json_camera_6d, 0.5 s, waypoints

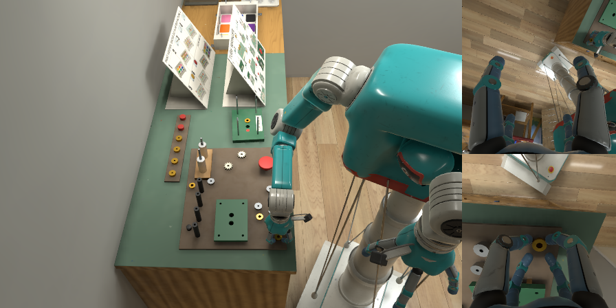R 155 267 1236, 6 63 78, -69 58 -42, 33, tips 0 -23 123, 23 0 123, 0 23 123, -23 0 123. L 313 204 662, 6 63 77, -87 -34 35, 126, tips 0 73 123, 73 0 123, 0 -73 123, -73 0 123. Base. Camera 1165, -6 -63 -77
{"right": {"position": [0.155, 0.267, 1.236], "rotation": [0.718, 0.516, -0.468, -0.694, 0.585, -0.420], "gripper": 0.033, "thumb": [0.000, -0.023, 0.123], "index": [0.023, 0.000, 0.123], "middle": [0.000, 0.023, 0.123], "ring": [-0.023, 0.000, 0.123]}, "left": {"position": [0.313, 0.204, 0.662], "rotation": [-0.483, 0.695, -0.533, -0.874, -0.341, 0.347], "gripper": 0.126, "thumb": [0.000, 0.073, 0.123], "index": [0.073, 0.000, 0.123], "middle": [0.000, -0.073, 0.123], "ring": [-0.073, 0.000, 0.123]}, "base": [0.000, 0.000, 0.000]}

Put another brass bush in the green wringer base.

{"right": {"position": [0.155, 0.270, 1.240], "rotation": [0.718, 0.515, -0.468, -0.694, 0.584, -0.421], "gripper": 0.031, "thumb": [0.000, -0.021, 0.123], "index": [0.021, 0.000, 0.123], "middle": [0.000, 0.021, 0.123], "ring": [-0.021, 0.000, 0.123]}, "left": {"position": [0.313, 0.204, 0.662], "rotation": [-0.483, 0.694, -0.534, -0.874, -0.341, 0.347], "gripper": 0.126, "thumb": [0.000, 0.073, 0.123], "index": [0.073, 0.000, 0.123], "middle": [0.000, -0.073, 0.123], "ring": [-0.073, 0.000, 0.123]}, "base": [0.000, 0.000, 0.000]}
